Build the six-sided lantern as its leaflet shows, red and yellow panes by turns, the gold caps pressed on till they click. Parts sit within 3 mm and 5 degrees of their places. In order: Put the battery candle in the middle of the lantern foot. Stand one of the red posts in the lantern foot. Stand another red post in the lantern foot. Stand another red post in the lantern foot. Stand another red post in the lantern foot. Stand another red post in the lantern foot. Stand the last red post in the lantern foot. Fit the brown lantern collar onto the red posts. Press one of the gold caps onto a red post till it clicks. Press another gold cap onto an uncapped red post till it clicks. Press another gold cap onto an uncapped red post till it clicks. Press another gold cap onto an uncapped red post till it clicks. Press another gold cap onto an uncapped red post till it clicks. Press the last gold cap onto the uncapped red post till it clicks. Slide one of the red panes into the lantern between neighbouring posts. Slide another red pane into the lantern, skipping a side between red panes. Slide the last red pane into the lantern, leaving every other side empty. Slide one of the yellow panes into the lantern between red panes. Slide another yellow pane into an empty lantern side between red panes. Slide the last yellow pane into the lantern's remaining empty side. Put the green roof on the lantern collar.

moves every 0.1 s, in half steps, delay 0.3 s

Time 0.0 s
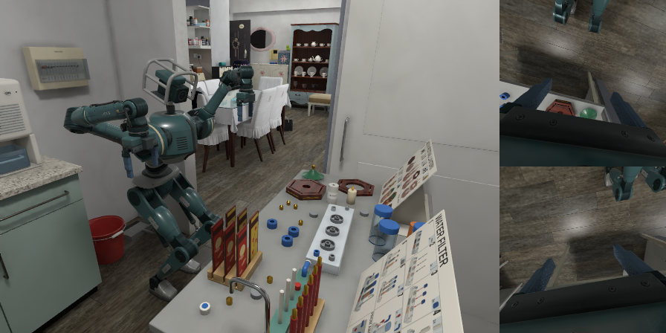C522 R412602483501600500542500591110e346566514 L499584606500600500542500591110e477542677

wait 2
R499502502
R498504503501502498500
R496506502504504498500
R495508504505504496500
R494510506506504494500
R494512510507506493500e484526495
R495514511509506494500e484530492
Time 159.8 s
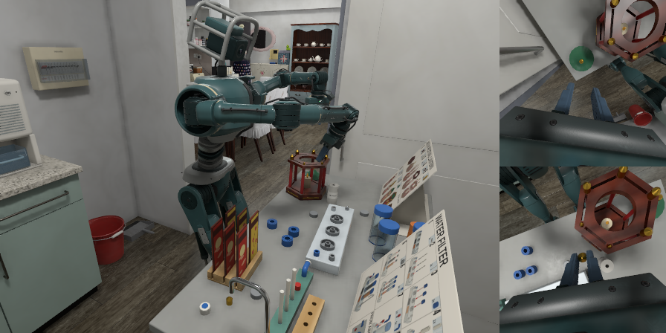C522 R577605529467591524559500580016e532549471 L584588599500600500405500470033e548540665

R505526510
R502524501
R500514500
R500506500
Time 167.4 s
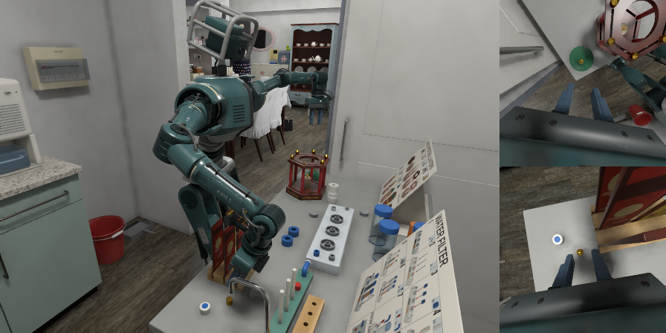C522 R494641392464592517543500590033e457558420 L584588599500600500405500470033e548539665

R500516500
R500506500
hold
hold
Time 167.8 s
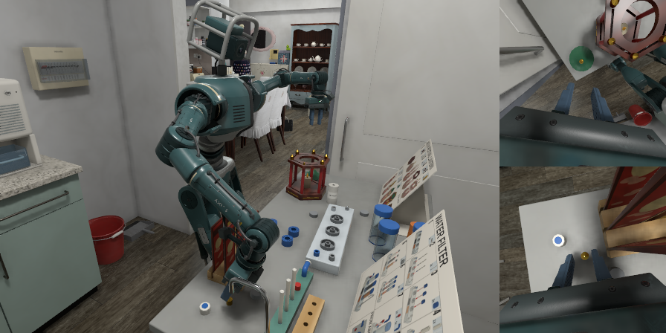C522 R491648391464592517542500591033e459560420 L584588599500600500405500470033e548539665

hold
hold
R502520501
R503536502
R503538502
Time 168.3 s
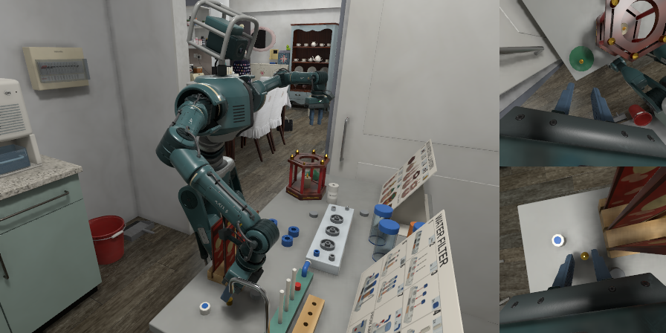C522 R491648391464592517542500591033e459560420 L584588599500600500405500470033e548539665

R502524501
R500512500
R500504500
hold
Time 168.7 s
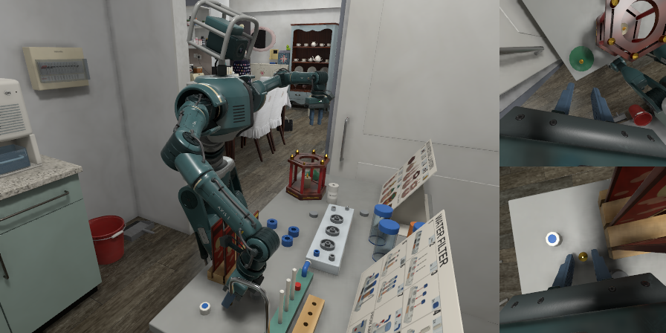C522 R492654391464592517542500591033e462563420 L585588599500600500405500470033e548539665

R500500500499500502467
hold
R500500500
hold
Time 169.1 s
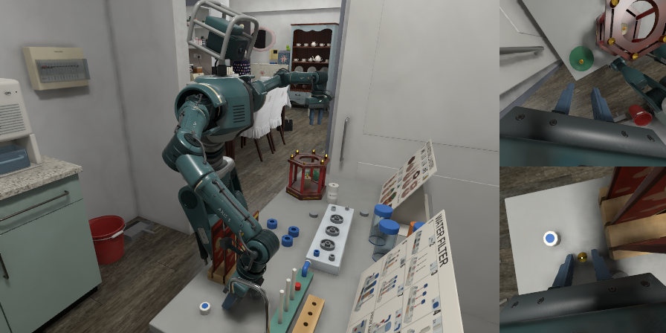C522 R492655391464592517542500591032e462564421 L584588599500600500405500470033e548539665

hold
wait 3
R502480501
R505460503
R520440513
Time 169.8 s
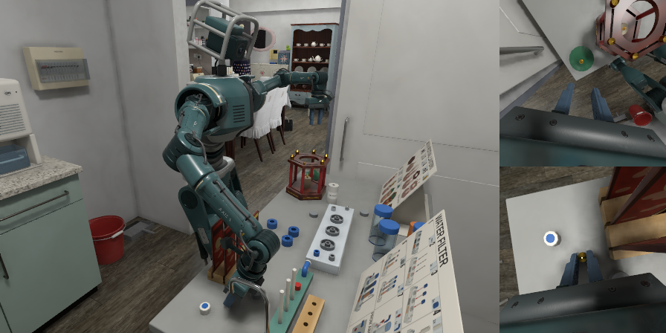C522 R492655391463592517542500591016e463564421 L584588599500600500405500470033e548539665

R537434523
R559436537
R574442547e529480499
R584454555e544480502
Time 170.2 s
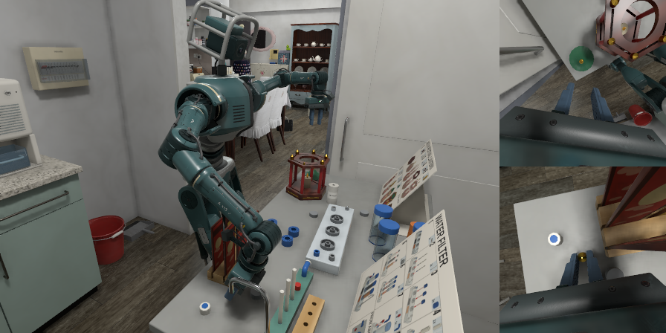C522 R493648392464592516542500591016e460561420 L584588599500600500405500470033e548539665

R590462559
R592470560
R595474560501502498500
R593476559
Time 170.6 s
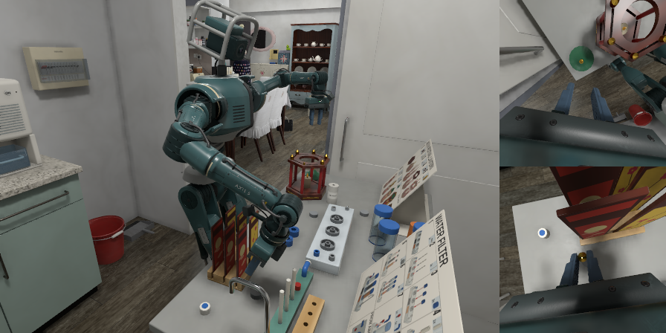C522 R508636401464592516542501591016e464556420 L584588599500600500405500470033e548540665

R594478561
R592478565
R588480567e579494529
R584478572
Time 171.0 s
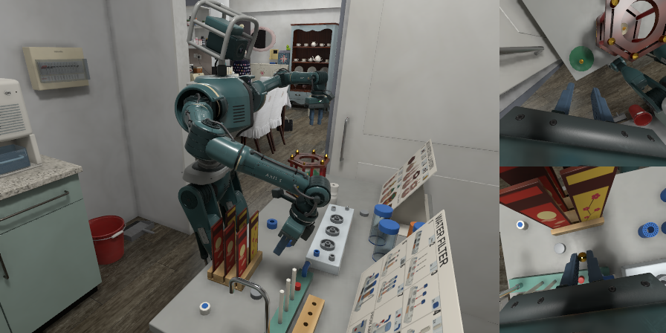C522 R527630414464592517543500590016e478556422 L584588599500600500405500470033e548539665

R580476576
R574476582
R566476587
R557476593500502500500e555490537
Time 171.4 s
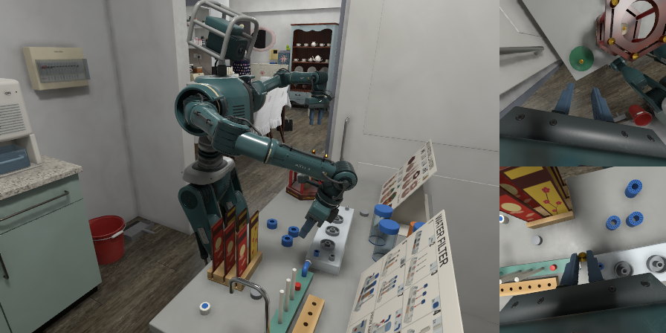C522 R545626428464592517543500590016e494555428 L584588599500600500405500470033e548540665

R550476598e552488538
R542476602e544486535
R533476606
R524476608
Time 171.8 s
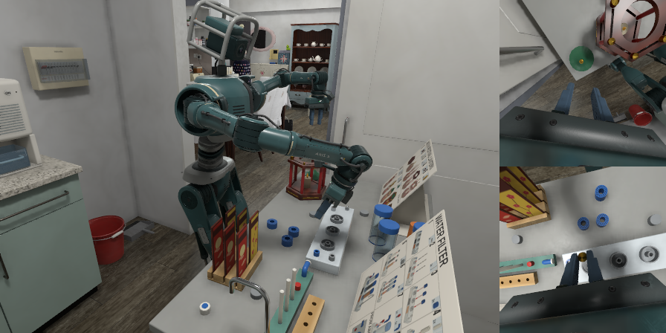C522 R559620445464592517543500590016e506554435 L585588599500600500405500470033e548539665

R516476609
R509476610
R501476612e527486531
R495478613e525482532
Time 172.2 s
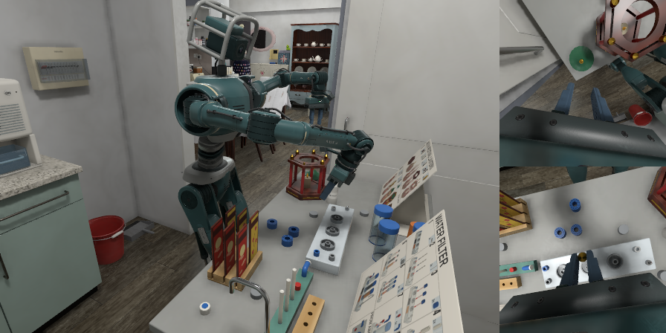C522 R567615467464592517543500590016e514552443 L584588599500600500405500470033e548539665

R490480610502502501500
R489480611
R489478611
R490480610
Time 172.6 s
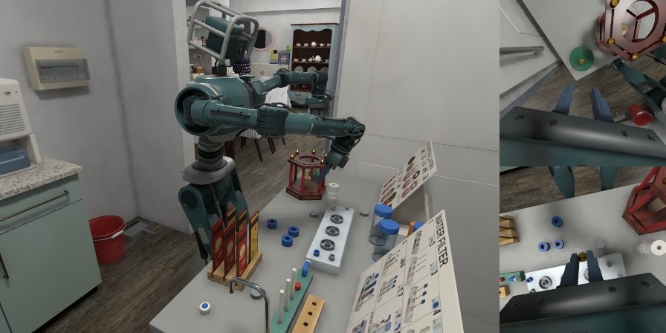C522 R567611490464592517543500590016e520550449 L584588599500600500405500470033e548539665

R489482611e530488554
R488486608
R490488602501502498500
R493496578
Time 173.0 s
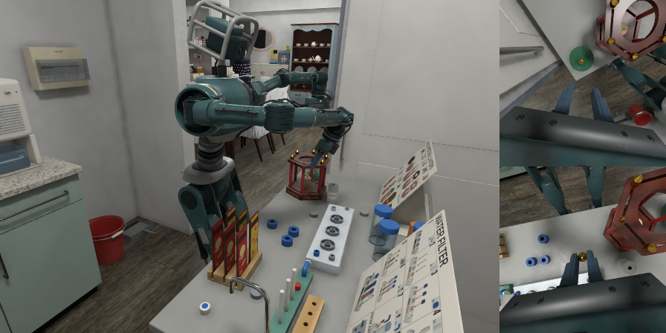C522 R565606513464591518544500590016e526549458 L584588599500600500405500470033e548540665

R495506556
R495520530
R498526511
R500522500
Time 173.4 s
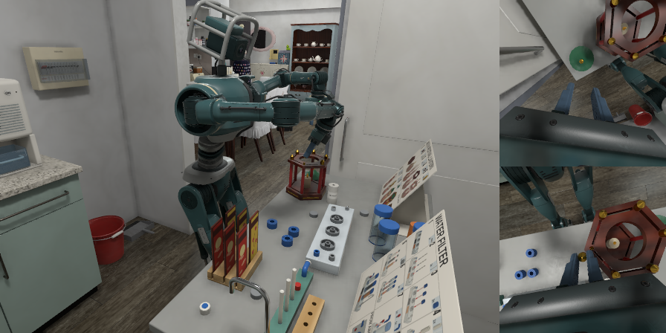C522 R563604534464592518545500590016e531547470 L584588600500600500405500470033e548539665

R501512498
R500506500
hold
hold
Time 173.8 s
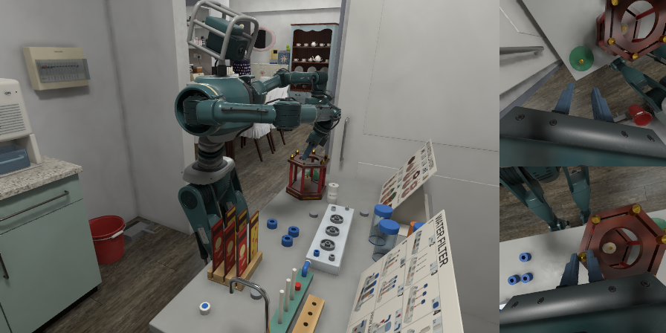C522 R563608537464591518545500589016e533550472 L584588599500600500405500470033e548540665

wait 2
R500504500
R503510499
R503518499
R500524500
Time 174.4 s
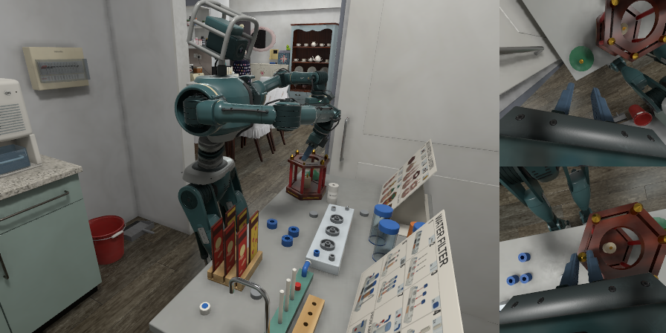C522 R563609537464592518545500589016e533550472 L584588599500600500405500470033e548540665

R499528502e502508504
R500526500
R501520498
R499516497
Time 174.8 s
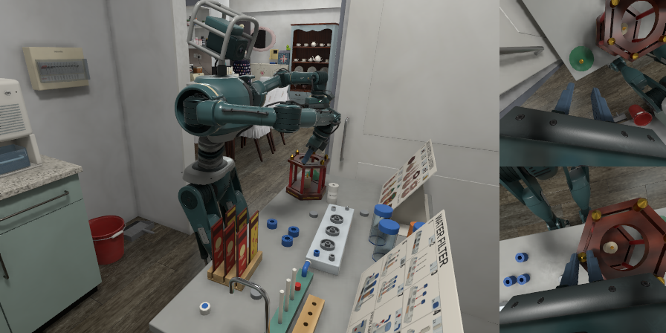C522 R563613537464591518545500589016e533552472 L584588599500600500405500470033e548540665

R498506499
R498496499
R498494499
R500494500
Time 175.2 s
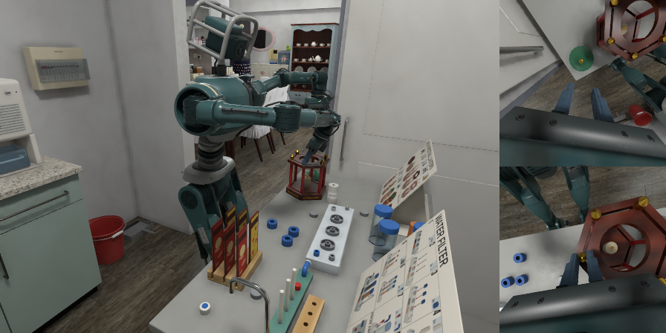C522 R563614537464591519545499589016e533552473 L584588599500600500405500470033e548539665

R500496500
hold
hold
hold
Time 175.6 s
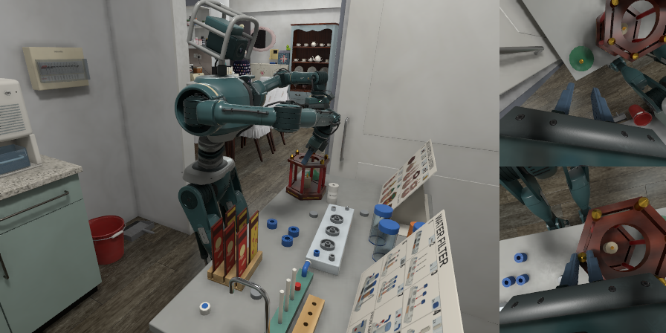C522 R563613537464592518545499589016e533552472 L584588599500600500405500470033e548539665

hold
R500502500
R500506500500500500517
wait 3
R500498500 L499498497500502500503
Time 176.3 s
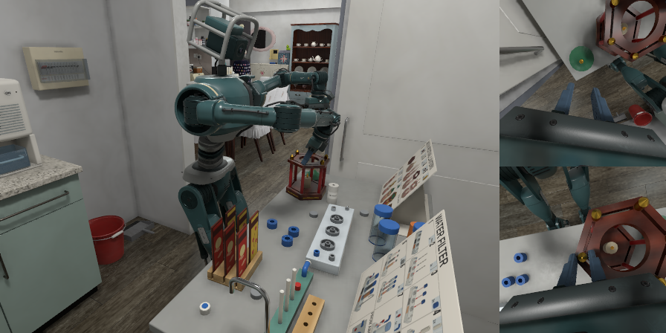C522 R563614538464592519545499589026e533552473 L584588599500600500405500470033e548539665

R500480500 L496488488500510500500
R499460497 L490478475500518500500
R499456487499500497500 L482472458500526500500
R498466473497500493489 L477470443500532500500
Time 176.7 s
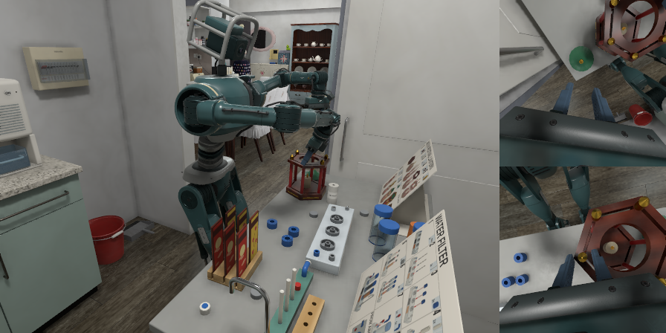C522 R563613538464592518545500589033e533552473 L584588599500600500404500471036e548539665

R497474448493500489500e482466460 L473472434500536500500
R496480427492500483500e471462441 L473474431500536500500
R494486409489500479500 L473476434500536500500
R494490397489500476500 L472476432499536502500
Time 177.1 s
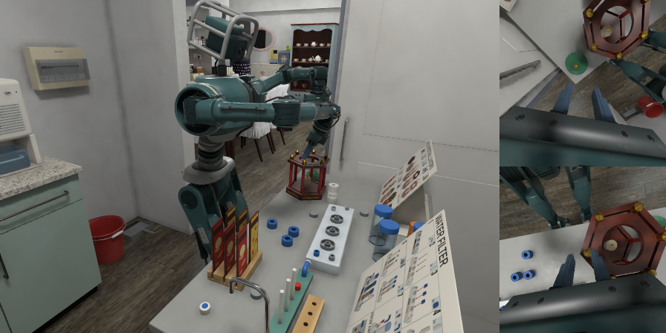C522 R563605534467593517545499589026e532548470 L581582590500600500400500490036e552534660

R493492394488500478500 L472478432499536502500
R493492394488500478500 L472478432500536500500
R494498401488500478500e441480437 L472480432498536499500e520464442
R494502411489500479500 L473480431497536501500e518466441
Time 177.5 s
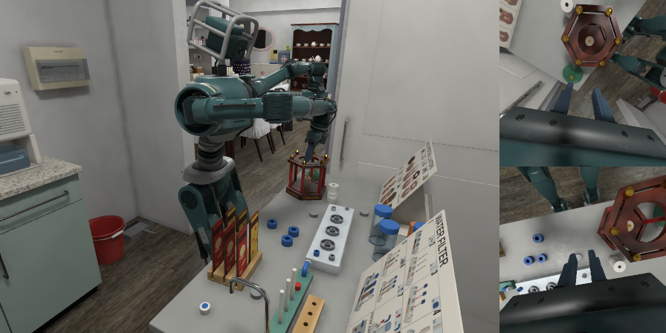C522 R561603515482598510545499589022e524541455 L575577576500600500401500516036e558526651

R495508433491500485500 L474480432500534500500e518468438
R497514456495500490500 L474482432500534500500
R499512478 L473486434500534500500
L474488436499534502500
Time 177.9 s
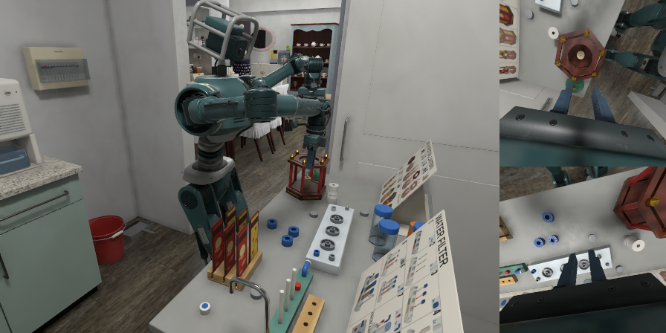C522 R560602495497600502545499589022e511538442 L569573561500600500409500541036e563519639

L478496446499530502500
L483504459500522500500
L492506479498512499500
L497502493
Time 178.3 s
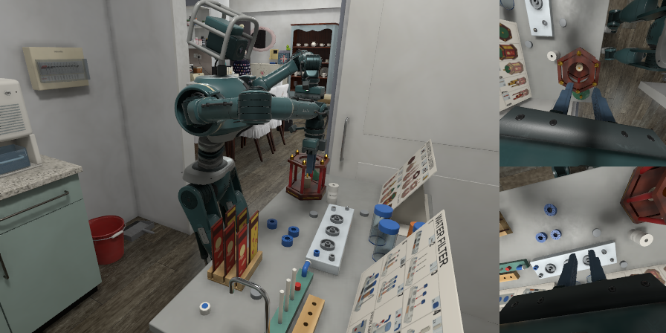C522 R560604491501600501545499589022e507538438 L563570548499600500422499562036e567515625

hold
hold
hold
B498503498
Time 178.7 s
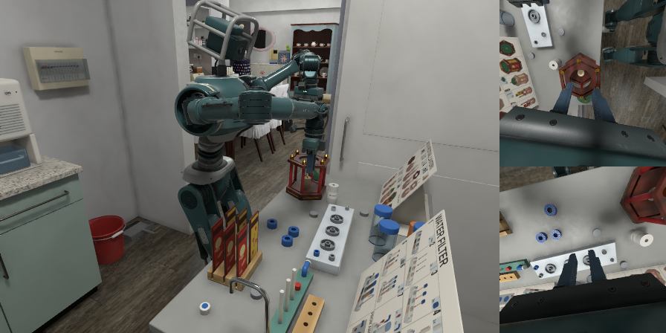C522 R560604491500600501545499589022e507538438 L561570544500600500427500568036e568515619

B495508494
B492515488
B488521484
B485526480
B483530477
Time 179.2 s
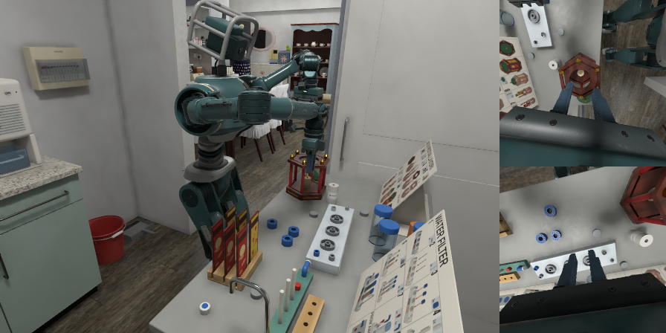C522 R559604492500600501546499589022e506538439 L561570545500600500427500568036e568515620

B481533474
B479536472
B479537471
B479538470
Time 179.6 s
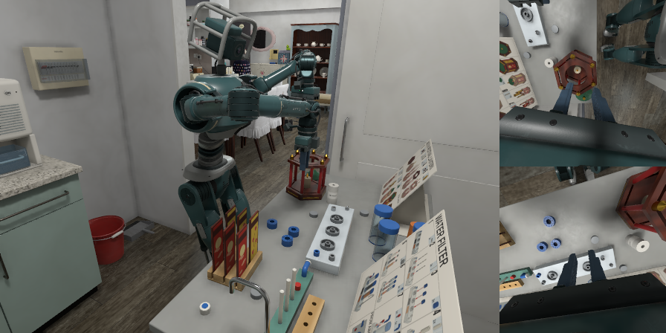C522 R554604499500600501550499586022e498538449 L559570551500600500431500572036e570515626

B479538471
B480536473
B481533475
B483529477
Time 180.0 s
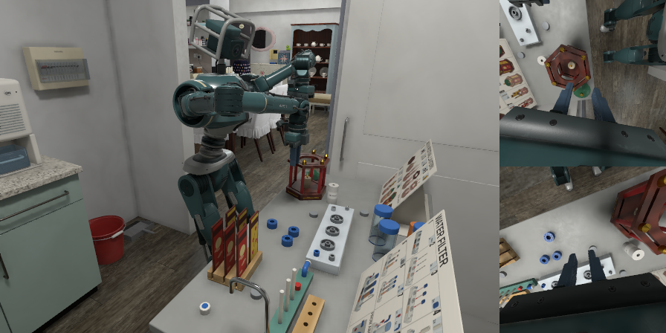C522 R547604509501600500557499582022e487538465 L556570561500600500437500578036e574515635

B486525480
B489520484
B492514489
B495507494
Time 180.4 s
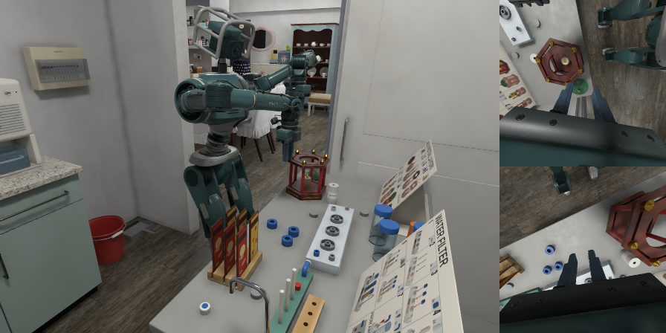C522 R542604520501600500563499577022e479538480 L555570571500600500443500582036e578515643

hold
hold
hold
hold
